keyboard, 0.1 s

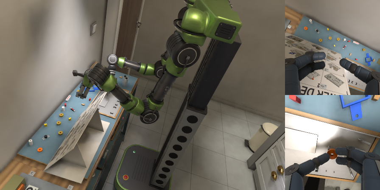R -46 956 1164, 0 100 4, -9 -4 100, 11, tips 0 -15 129, 12 14 131, -12 14 131. L -174 710 825, -41 91 10, -7 -15 99, 29, tips 0 24 129, 12 -22 131, -12 -22 131. Base. Camera 1021, 13 62 77, 98 -21 0

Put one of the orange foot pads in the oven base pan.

R> x11
